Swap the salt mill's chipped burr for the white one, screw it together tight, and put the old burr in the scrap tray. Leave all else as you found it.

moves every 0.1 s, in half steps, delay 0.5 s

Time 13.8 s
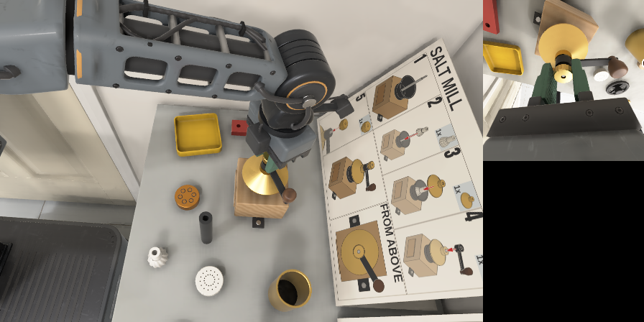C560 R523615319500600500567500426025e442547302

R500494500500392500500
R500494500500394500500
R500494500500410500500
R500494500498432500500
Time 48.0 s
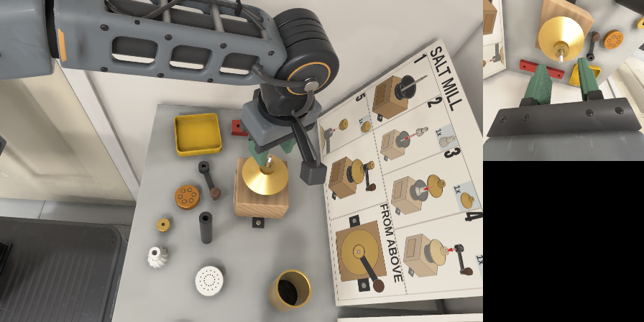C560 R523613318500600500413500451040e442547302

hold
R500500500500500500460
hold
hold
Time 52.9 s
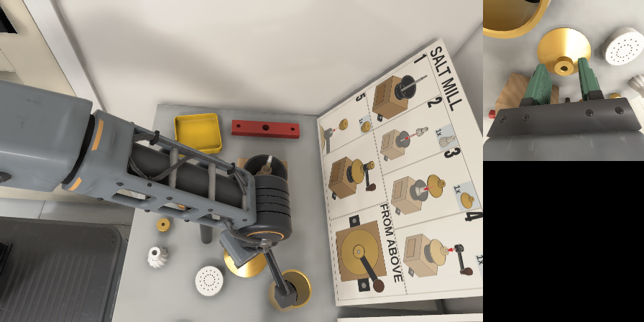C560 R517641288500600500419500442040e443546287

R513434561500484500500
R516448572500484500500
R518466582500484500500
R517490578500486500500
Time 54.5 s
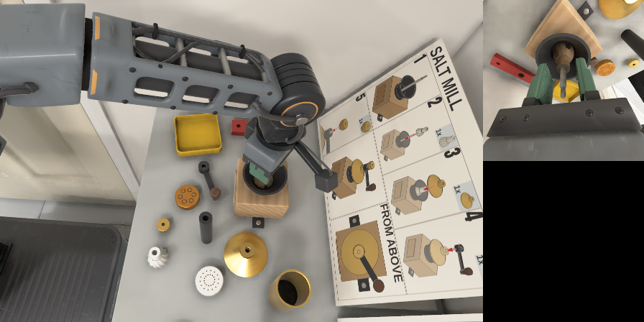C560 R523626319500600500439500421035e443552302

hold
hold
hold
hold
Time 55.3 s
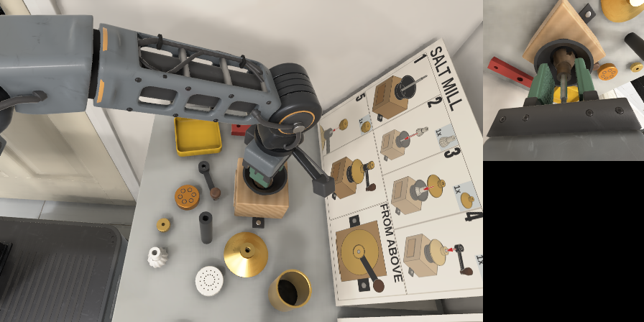C560 R523627319500600500439500421024e443553302

hold
R500476500
R498450500
R498428500
R500420500
R500418500
R496424501
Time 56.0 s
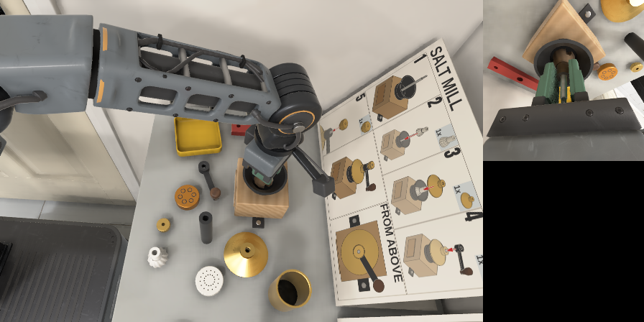C560 R523627319500600500439500421018e443552302

R482450517500498500500
R464480536500496500500
R447508554500492500500
R436526565500488500500
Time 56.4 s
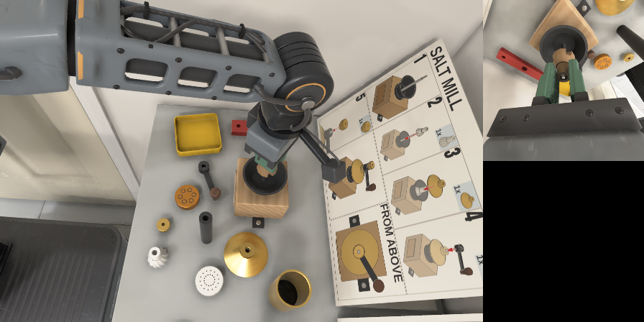C560 R523611319500600500439500421018e441545302

R432538566500486500500
R434544566500486502500
R437550563500486502500
R439556560500486500500
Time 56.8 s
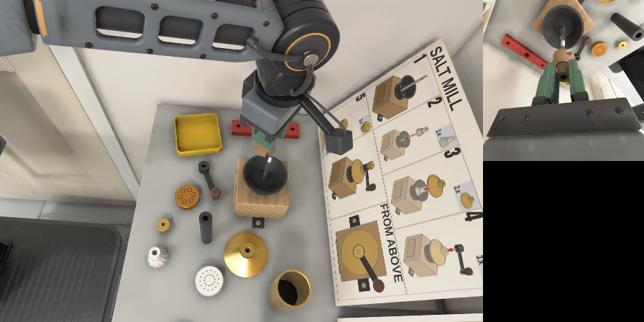C560 R518603324501600500440500420018e436535305

R442564558500486500500
R449572552500486500500
R461582541500488500500
R472588528502490500500
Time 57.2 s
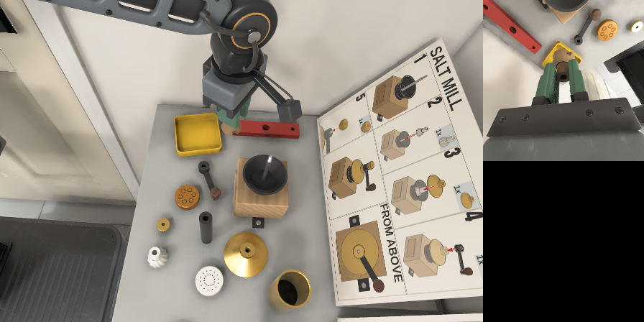C560 R503612339500600500449500414018e429529311

R485582514
R495570503
R498548500
R500526500
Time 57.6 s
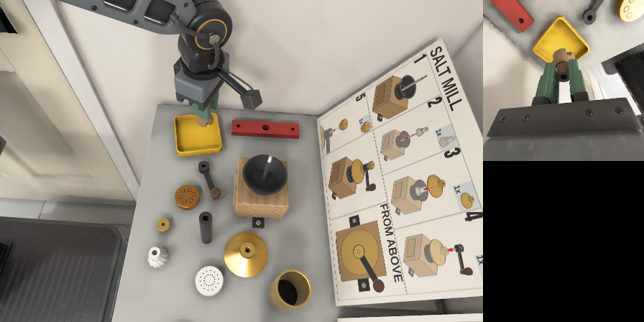C560 R492627351500600499458499409018e428532319

R500508500500500500500
R500504500
hold
hold
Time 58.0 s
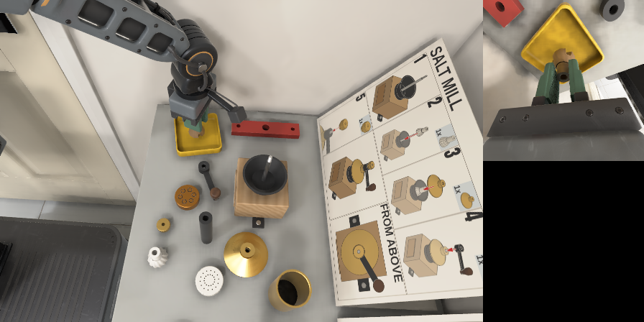C560 R489644354500600500461500408018e431540322

R500504500500500500517
hold
hold
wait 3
R500488500
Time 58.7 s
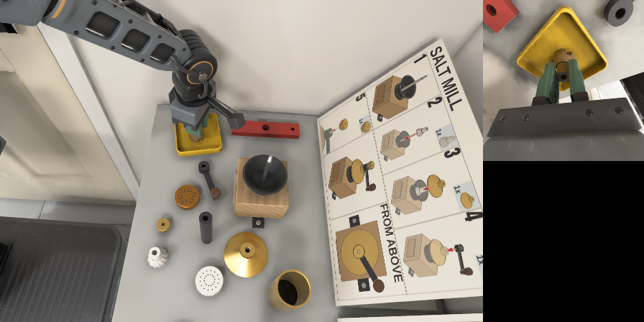C560 R489645354500600500461500408018e431541322

R500470500
R498462482
R491472455
R487484429
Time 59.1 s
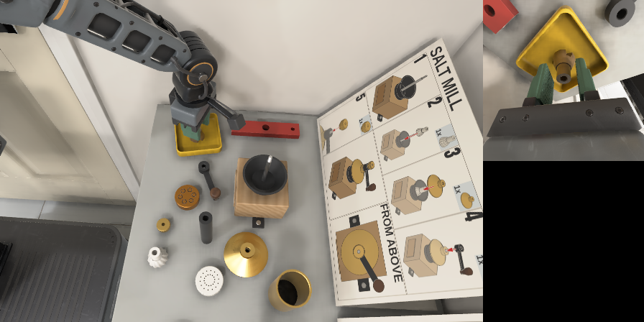C560 R489646354500600500461500408035e432541322

R482490410
R480492402
R479494400
R481498398
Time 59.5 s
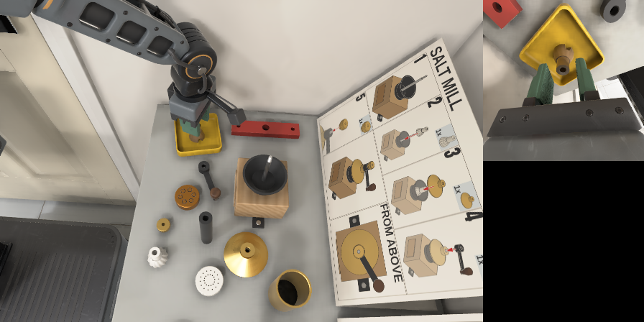C560 R488640351500600500462500408035e430535319

R481500400
R479500400
R479502400
R481502398
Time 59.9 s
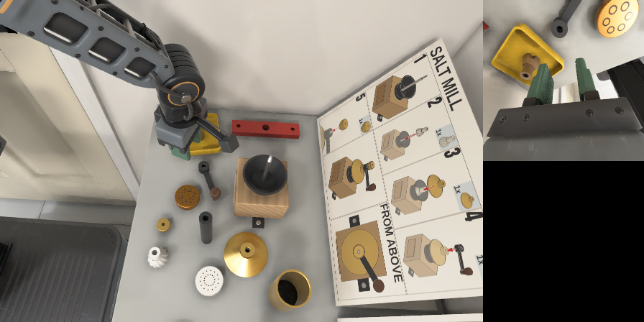C560 R484638331500600500462500408035e428526308

R481506400
R482508412
R486512434
R492510459
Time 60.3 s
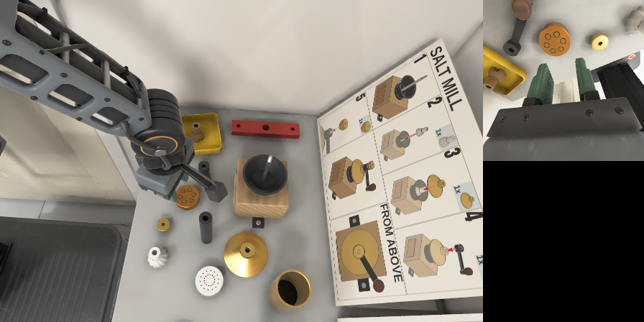C560 R480638309500600500461501408035e427521297

hold
hold
hold
R500500500
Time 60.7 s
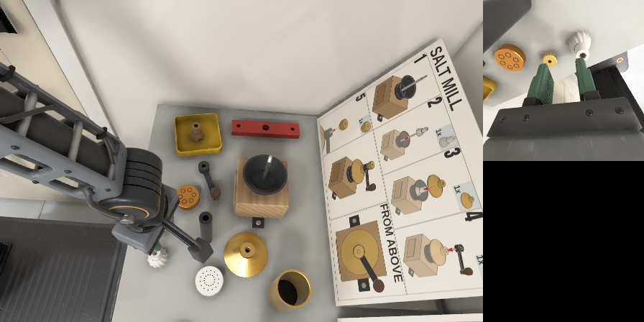C560 R475639289500600501461501408035e426519287

R500504500
R502524500
R504542499
R504532499
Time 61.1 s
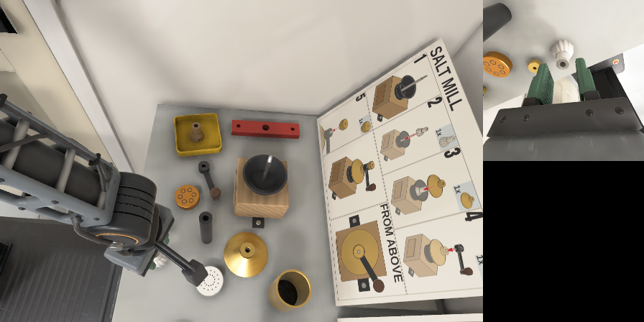C560 R475640285500600500461500408035e427520286

hold
hold
R500500500500500500465
R500500500
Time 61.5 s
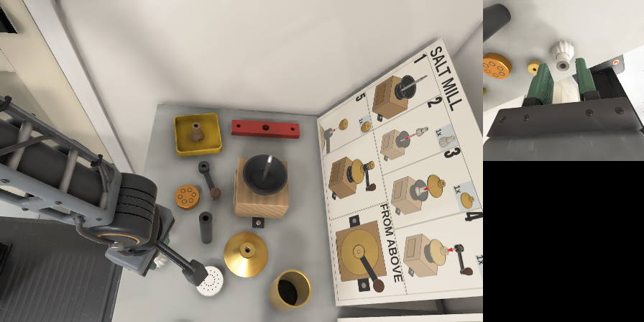C560 R475644285500600500461500408035e430523286

hold
hold
hold
hold
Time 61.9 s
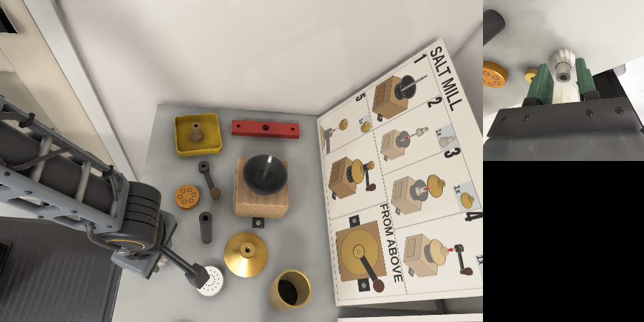C560 R475647285500600500461500408035e430524286

hold
hold
hold
hold
R500488500
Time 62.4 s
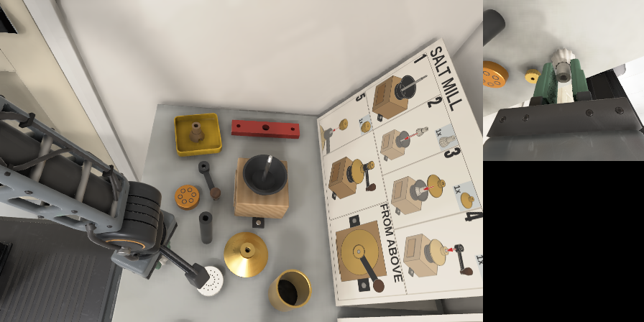C560 R475647285500600500461500408018e430524286

R500472502
R508446517500504500500
R517424535500506500500
R528422555500510500500
R539428567500512500500
R552434568500512500500
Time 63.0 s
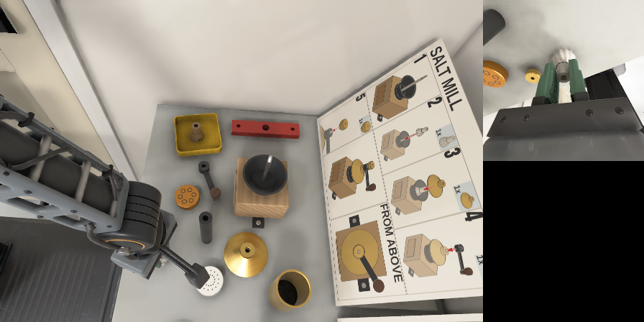C560 R475645285500600500461500408018e429522286

R559436564500512500500
R567436555500512500500
R573436546502514500500
R581438536502514500500
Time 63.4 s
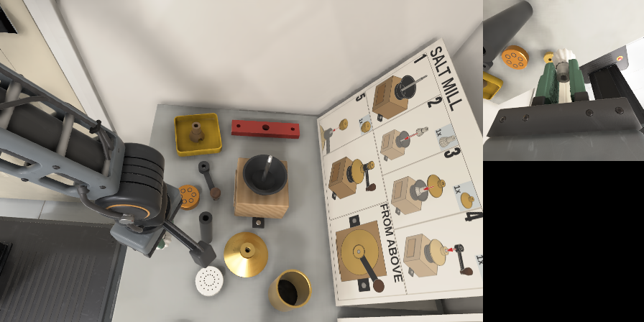C560 R480629294500600500456500410018e422516291

R588444530500512500500
R594456528500512500500
R594468528500512500500
R577488526500508498500
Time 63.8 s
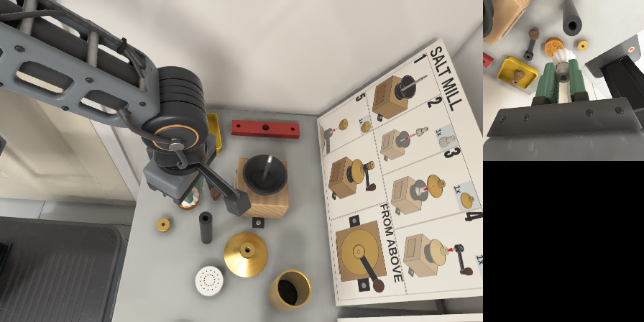C560 R494615308500600499448500415018e424518296

R556506525501504498500
R531508517
R512504505
hold
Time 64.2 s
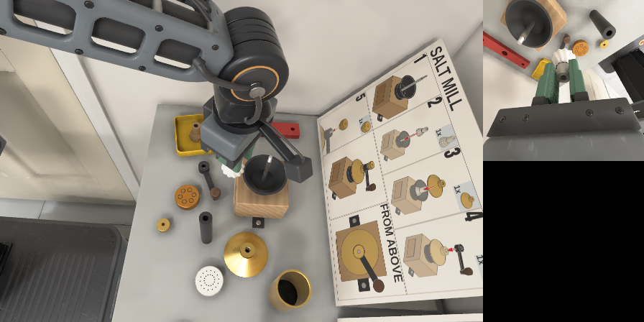C560 R513603314499600500439499420018e435532300

hold
R502504500
R500508500
R500516500
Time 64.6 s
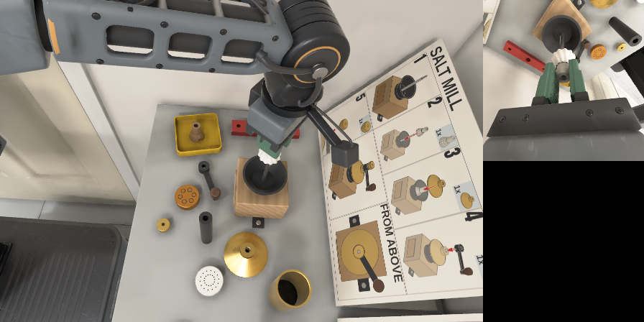C560 R523604319500600500437500422018e440544302

R500524500
R500530500
R500534500
R500542500
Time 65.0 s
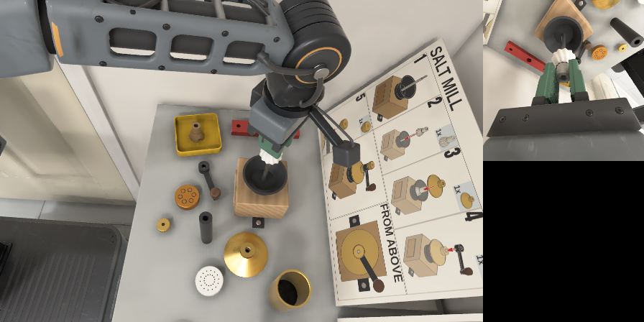C560 R523604318500600500437500422018e441544301

R500550500
R500554500
R500554500
R500548500
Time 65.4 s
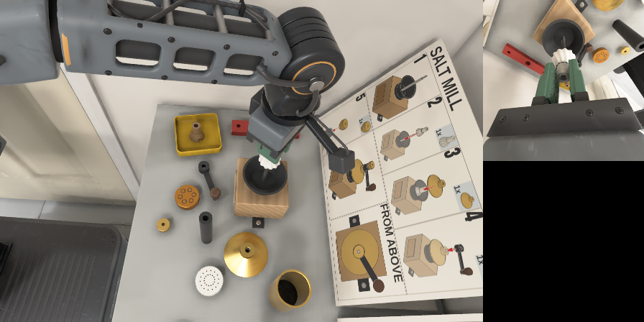C560 R523610319500600500437500422018e441546302

R500538500
R500520500
hold
hold
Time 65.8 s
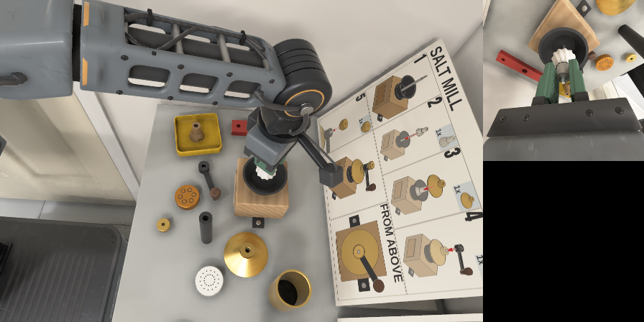C560 R523621319500600500437500422018e443551302

R500502500500500500517
hold
hold
hold
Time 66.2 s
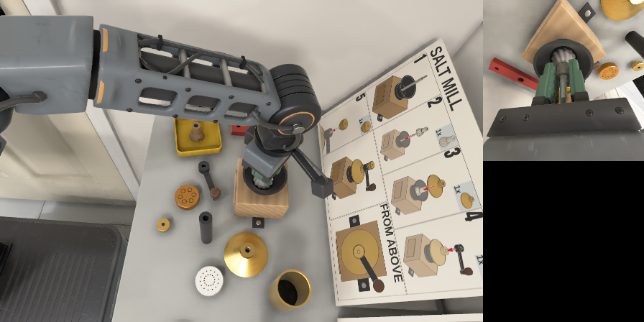C560 R523628319500600500437500422018e444553302

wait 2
R500498500
hold
R500484500
R500458500
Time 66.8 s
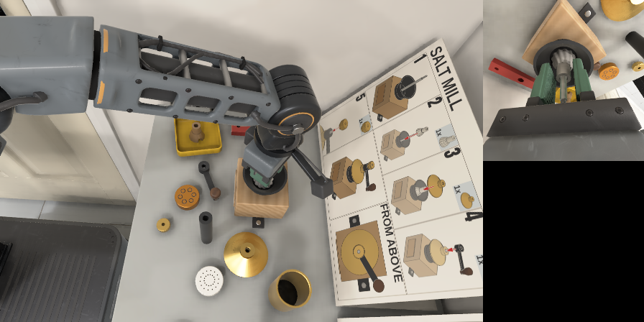C560 R523628319500600500437500422035e444553302

R500432500
R500420500
R496428484500500500505
R490452461500502500500
R486480435500506500500
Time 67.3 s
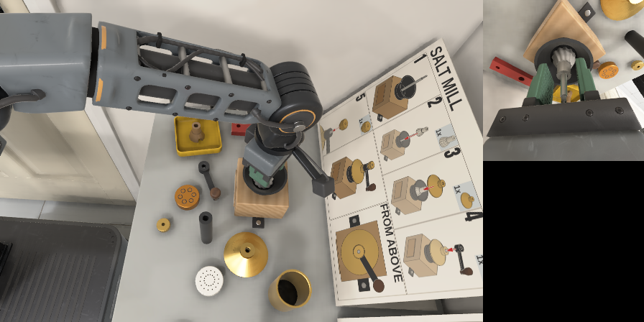C560 R523624319500600500437500422035e443551302

R482502418500510500500
R481524414500512502500
R482546420499512502500
R486566435498510500500
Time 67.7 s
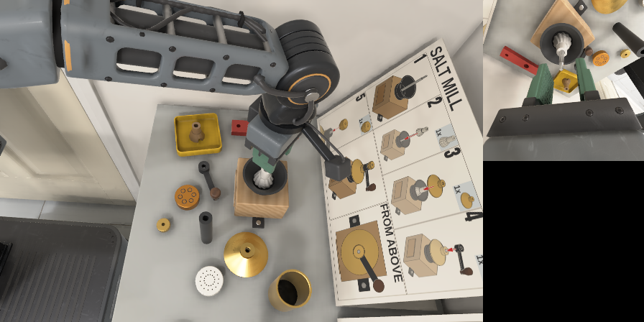C560 R522609315501600500437501423035e440542300

R490580451500510500500
R493588463500512500500
R496592476500512500500
R497584486500508498500
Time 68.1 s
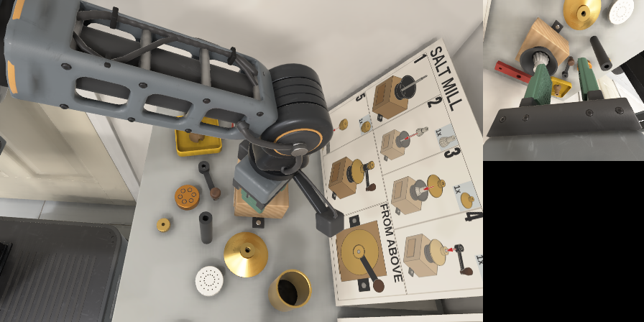C560 R518614297500600500430500428040e438536291

R499564494500504498500
R500538498
R500516500
hold
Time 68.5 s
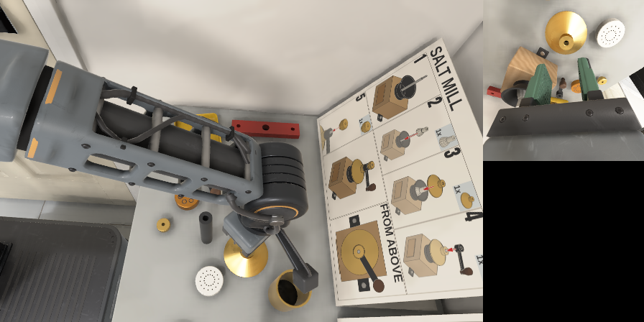C560 R517633288499600500425500434040e442543288

hold
hold
R500520500
R500540500500500500460
